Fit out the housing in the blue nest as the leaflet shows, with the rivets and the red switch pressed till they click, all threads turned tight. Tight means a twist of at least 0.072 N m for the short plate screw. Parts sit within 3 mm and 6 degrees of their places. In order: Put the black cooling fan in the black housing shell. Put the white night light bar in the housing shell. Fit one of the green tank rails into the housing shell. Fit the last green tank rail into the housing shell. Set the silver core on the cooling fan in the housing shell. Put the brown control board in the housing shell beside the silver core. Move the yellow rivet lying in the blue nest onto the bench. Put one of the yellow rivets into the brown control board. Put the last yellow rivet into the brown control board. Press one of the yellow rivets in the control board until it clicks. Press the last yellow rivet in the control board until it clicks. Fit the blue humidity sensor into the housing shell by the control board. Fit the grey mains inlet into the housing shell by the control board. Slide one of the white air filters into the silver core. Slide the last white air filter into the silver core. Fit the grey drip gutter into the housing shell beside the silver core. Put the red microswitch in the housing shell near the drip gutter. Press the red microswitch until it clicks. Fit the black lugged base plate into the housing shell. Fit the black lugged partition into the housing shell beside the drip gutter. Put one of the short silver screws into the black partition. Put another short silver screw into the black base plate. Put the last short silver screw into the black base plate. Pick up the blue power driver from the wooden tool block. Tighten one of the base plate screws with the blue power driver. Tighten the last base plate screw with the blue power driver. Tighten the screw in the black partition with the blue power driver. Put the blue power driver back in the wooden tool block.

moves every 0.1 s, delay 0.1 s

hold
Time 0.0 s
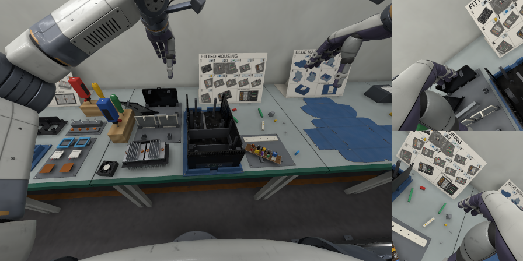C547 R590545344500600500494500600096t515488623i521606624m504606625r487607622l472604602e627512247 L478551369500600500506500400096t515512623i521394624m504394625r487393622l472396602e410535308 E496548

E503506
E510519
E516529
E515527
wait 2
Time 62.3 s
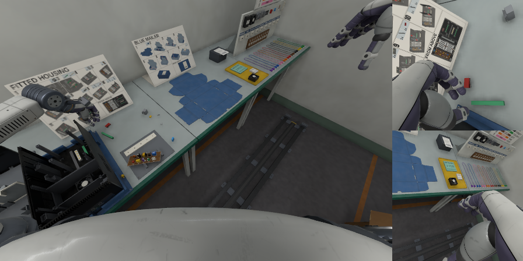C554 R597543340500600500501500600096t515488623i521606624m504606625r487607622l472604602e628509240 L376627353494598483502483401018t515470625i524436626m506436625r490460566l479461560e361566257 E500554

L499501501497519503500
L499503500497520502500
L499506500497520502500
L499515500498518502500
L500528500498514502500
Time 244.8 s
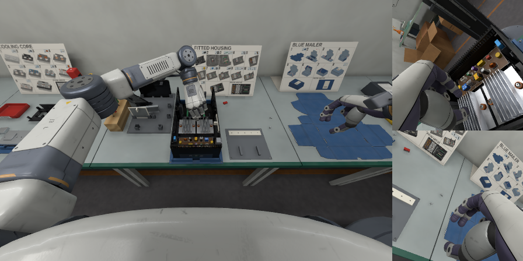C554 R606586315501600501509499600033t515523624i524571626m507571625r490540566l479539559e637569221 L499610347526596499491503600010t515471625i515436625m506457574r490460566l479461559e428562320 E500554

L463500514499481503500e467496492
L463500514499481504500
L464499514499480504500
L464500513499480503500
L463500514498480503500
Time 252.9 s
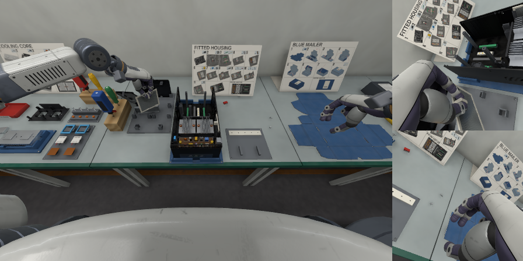C554 R606585315501600501509499600033t515523624i524571626m507571625r490540566l479539559e637569222 L448596364498600503429501430000t515461625i516444626m506455566r490458559l478459553e374546287 E500554

L528494486499479500500
L528496486499479500500
L527497486500480500500
L528498486500480500500
L528499486500479500500
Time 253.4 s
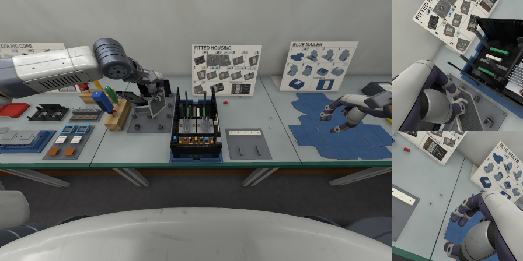C554 R606586315501600501509499600033t515523624i524571626m507571625r490540566l479539559e637569222 L462593357497600502457500410000t515461625i516444626m506455566r490458559l478459553e379542292 E500554

L528499486500479500500
L528500486500479500500e531489525
L527500486500480500500
L525501487500482500500
L519506490499486500500
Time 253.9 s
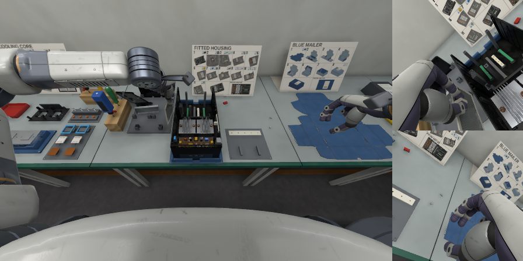C554 R606586315501600501509499600033t515523624i524571626m507571625r490540566l479539559e637569221 L475593350496600501491501400000t515461625i516444626m506455566r490458559l478459553e392538303 E500554

L512510494499491501500
L505509498
hold
hold
hold
hold
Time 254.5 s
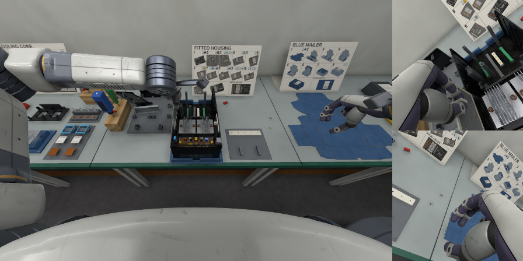C554 R606586315501600501509499600033t515523624i524571626m507571625r490540566l479539559e637569221 L480596347495600500502500400000t515461625i516444626m506455566r490458559l478459553e400538309 E500554

L500502501500499500500
L500504502
L499508501500499500500
L498511500
L497510500
L496505500
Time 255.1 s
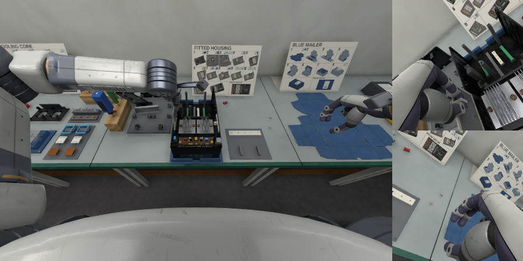C554 R606586315501600501509499600033t515523624i524571626m507571625r490540566l479539559e637569221 L479598348495600500503500400000t515461625i516444626m506455566r490458559l478459553e400540309 E500554

L495502500
L495502500
L497504500
L499506500
L500505501
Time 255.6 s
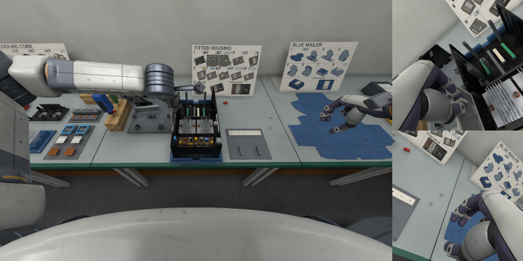C554 R606586315501600501509499600033t515523624i524571626m507571625r490540566l479539559e637569221 L477601348495600500503500400000t515461625i516444626m506455566r490458559l478459553e398541308 E500554

L500503503
L500501503
L500500503
L500501501502500500500e501497500
L500502499503500500500
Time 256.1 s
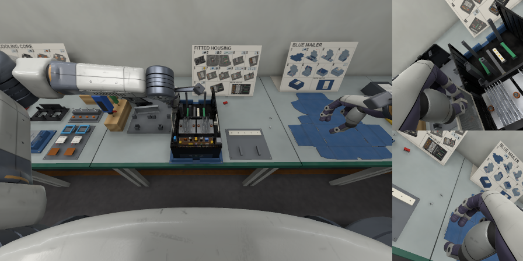C554 R606586315501600501509499600033t515523624i524571626m507571625r490540566l479539559e637569221 L477603349495600500503500400000t515461625i516444626m506455566r490458559l478459553e398542309 E500554

L500502497503500500500
L500502497503500500500
L500503497503500500500
L500503497503500500500
L500504497
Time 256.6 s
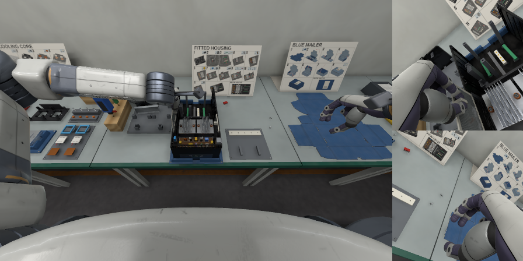C554 R606586315501600501509499600033t515523624i524571626m507571625r490540566l479539559e637569221 L477604348496600505503505400000t515461625i516444626m506455566r490458559l478459553e398542309 E500554

L500505499
hold
L500501500
hold
hold
hold
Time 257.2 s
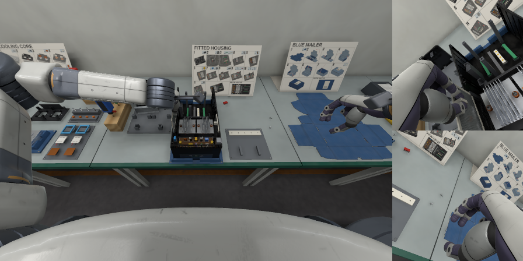C554 R606586315501600501509499600033t515523624i524571626m507571625r490540566l479539559e637569221 L477605347496600506503507400000t515461625i516444626m506455566r490458559l478459553e398543309 E500554

hold
L499505500500500498500
L498510499501500497500
L497516499
L499520499
L500522500
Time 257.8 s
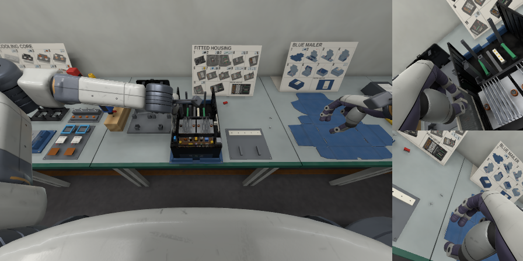C554 R606586315501600501509499600033t515523624i524571626m507571625r490540566l479539559e637569221 L477609347498600507503507400000t515461625i516444626m506455566r490458559l478459553e397546308 E500554

L501522500e504510503
Re500500500 L500521500e503509502
L500520499e503509502
L500517499
L500509500
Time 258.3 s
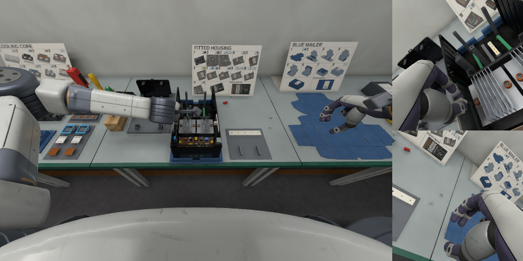C554 R606586315501600501509499600033t515523624i524571626m507571625r490540566l479539559e637569221 L477620347498600507503507400000t515461625i516444626m506455566r490458559l478459553e398551309 E500554

L500506500
L500504500
hold
L500501500
hold
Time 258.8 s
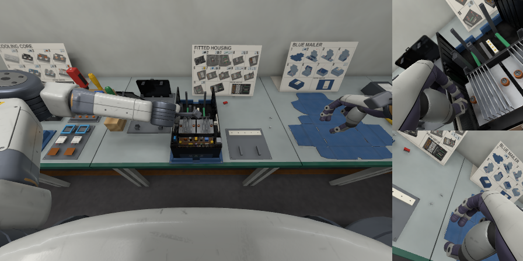C554 R606586315501600501509499600033t515523624i524571626m507571625r490540566l479539559e637569221 L477623347498600507503507400000t515461625i516444626m506455566r490458559l478459553e398553309 E500554

hold
Lt501496499i501504499
Lt500501500i500501500
Lt500502500i500498500
Lt500504500i499496500
Lt500507499i499493499m500500502r500500502l500500501
Lm500502504r500500503l500501504
Lt500504500i500497500m500501504r500499503
Lm500501504r500500502l501501503
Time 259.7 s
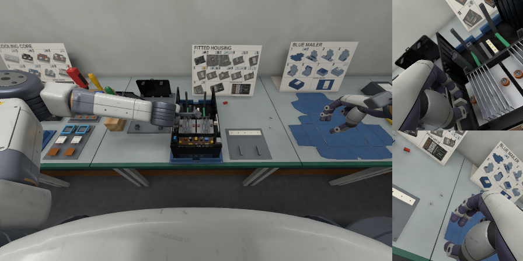C554 R606586315501600501509499600033t515523624i524571626m507571625r490540566l479539559e637569221 L477623347498600507503507400004t515467624i515439626m506456567r490458560l478459554e398553309 E500554

L500497500m500501503r500500502l501501503
L500492500m500500502
L500484500m500500502r500500502
L500478500r500501501
L500475500m500499502r500501501
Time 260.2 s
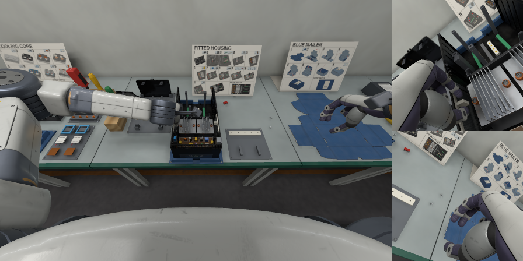C554 R606586315501600501509499600033t515523624i524571626m507571625r490540566l479539559e637569221 L477621347498600507503507400007t515469624i516437626m506457572r490458564l479461559e398552309 E500554

L500476500r500501501e498484498
L500483500
L500491500
hold
hold
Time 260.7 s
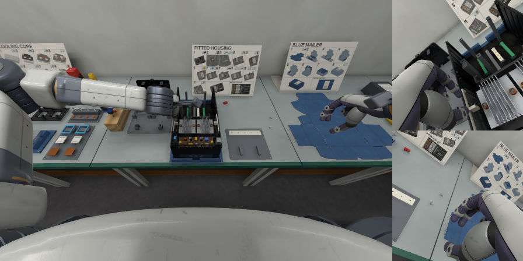C554 R606586316501600501509499600033t515523624i524571626m507571625r490540566l479539559e637569222 L477610347498600507503507400007t515469624i516437626m507456574r490459565l479461560e397546308 E500554

hold
B500501496
B500505484
B500511467
B500518451
B499522439
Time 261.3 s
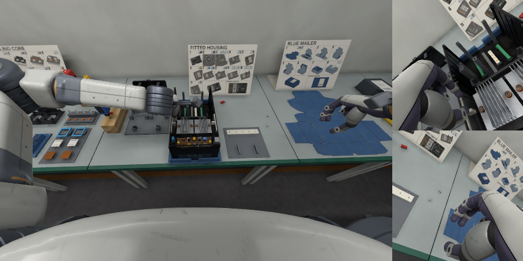C554 R606586315501600500509499600033t515523624i524571626m507571625r490540566l479539559e637569221 L476610347498600507503507400007t515469624i516437626m507456574r490459565l479461560e396546308 E500554

B497525431
B496525429
B496524432
B496521440
B495516452
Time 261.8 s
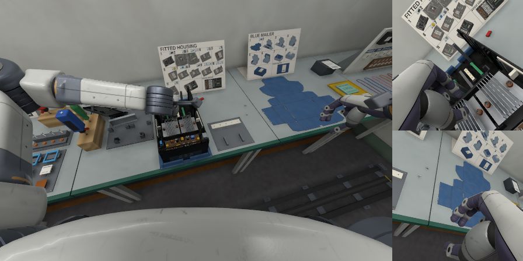C554 R606586316501600501509499600033t515523624i524571626m507571625r490540566l479539559e637569222 L477610347498600507503507400007t515469624i516437626m507456574r490459565l479461560e397546309 E500554

B496509469
hold
hold
hold
hold
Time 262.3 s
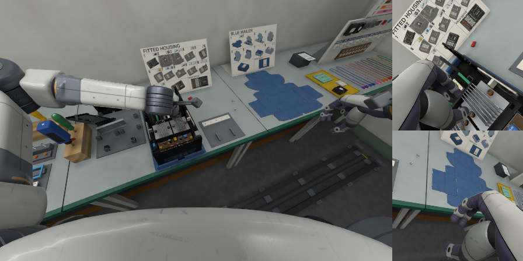C554 R606586316501600501509499600033t515523624i524571626m507571625r490540566l479539559e637569222 L477610347498600507503507400007t515469624i516437626m507456574r490459565l479461560e397546309 E500554

hold
hold
hold
hold
hold
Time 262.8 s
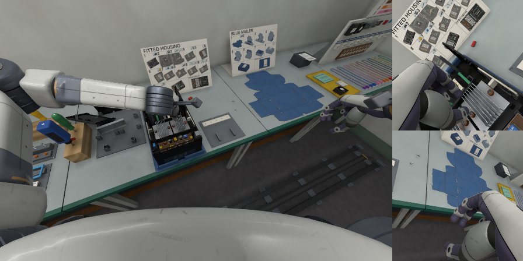C554 R606586316501600501509499600033t515523624i524571626m507571625r490540566l479539559e637569222 L477610347498600507503507400007t515469624i516437626m507456574r490459565l479461560e397546308 E500554

Lt500504501i500494501m499500504
Lt500517502i500481502m499495522
Lt500532501i502469501m498472543
Lt500536498i504465497m498450544
Lt500526496i506476496m499447525
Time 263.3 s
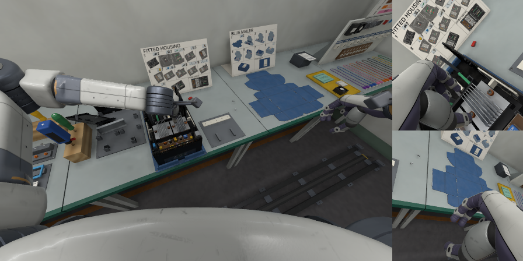C554 R606586315501600501509499600033t515523624i524571626m507571625r490540566l479539559e637569222 L477610347498600507503507400037t515486627i516418628m505450600r490459565l479461560e397546308 E500554

Li506489497m503465507
Lm502483500
hold
hold
hold
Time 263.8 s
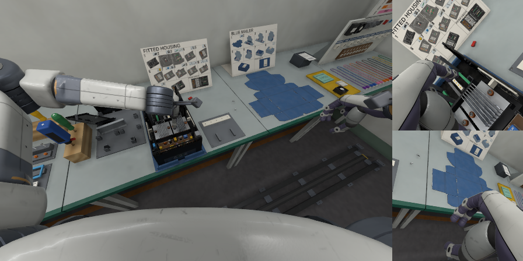C554 R606586315501600501509499600033t515523624i524571626m507571625r490540566l479539559e637569221 L477610347498600507503507400096t515512623i523397625m506394626r490459565l479461560e397546308 E500554

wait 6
L495500501499504500500t500492502i501503500m501505500
L489500502499509500500t500483502i501510500m501512500
L482500503498514501500
L479500504497517501500t500489500i500506499m500511500
L477499505497519501500t500491499i500508499m500511499
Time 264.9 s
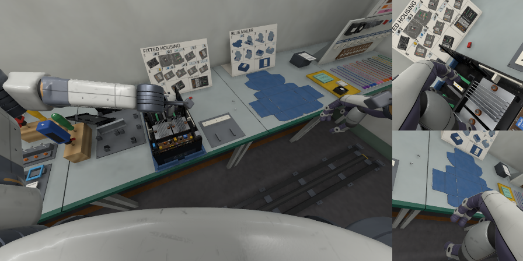C554 R606586315501600501509499600033t515523624i524571626m507571625r490540566l479539559e637569221 L472610348498600505489505401074t515496625i524408626m507405626r490459565l479461560e391546304 E500554

L476499505497520500500t500489500i500511500m500512500
L476500505497520500500t500490500i500511500m500512500e475496474
L476500505497520501500t500497500i500505500m500505500e478494476
L476500506497520501500t500498500i500505500m500505500e482496479
L476500505497520501500i500502500m500502500e486497482
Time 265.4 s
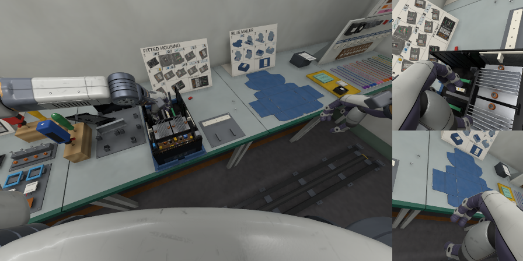C554 R606586315501600501509499600033t515523624i524571626m507571625r490540566l479539559e637569222 L460610350498600501456499410049t515485625i524420626m507420625r490459566l479461560e378544292 E500554

L476500505498520501500t501489498i499506499m500506499r500500499l500500498
L476500505498521502500t501496499i500503499m500503499r500500501l500500499
L477500505498521502500t501487498i499508499m499507499r500500498l500500498
L477500505498521503500t500505501i500498501m500498501r500500501l500500501
L477500505498520503500
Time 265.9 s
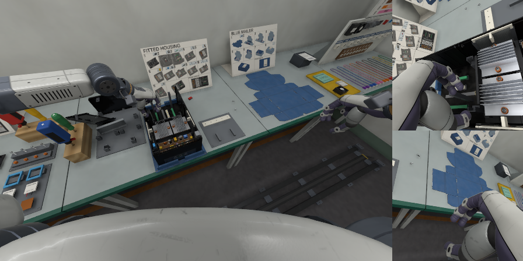C554 R606586315501600501509499600033t515523624i524571626m507571625r490540566l479539559e637569222 L449610352495600498431495428035t516477623i523427625m506426624r490460565l479461558e373544285 E500554

L476500505498520503500t499508501
L476500504498520503500m500499500
L477500504498520503500
L477500504498521503500
L477501504498521503500
